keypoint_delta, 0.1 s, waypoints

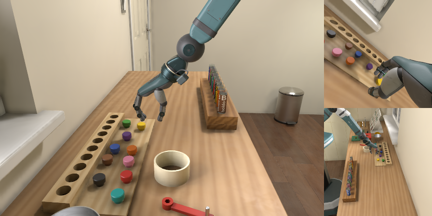R -37 312 674, 1 100 1, -98 0 22, 37, tips 15 21 125, 24 73 125, 6 73 126. Base. Camera 394, -1 39 92, 100 1 0

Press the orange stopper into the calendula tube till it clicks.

R449522406504500509492500491t500499500i500500500m500500500 B500500500
